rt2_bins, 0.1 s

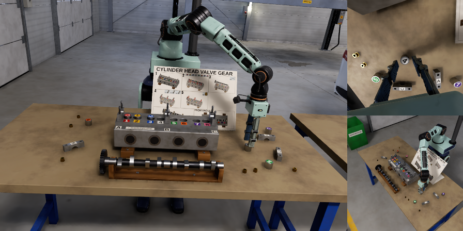R 559 339 854, 0 0 -100, -100 0 0, 48. Base. Camera 1583 -66 1387, -92 7 -39, 4 100 7

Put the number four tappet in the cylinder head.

0 128 128 125 128 128 128 187 128 128 128
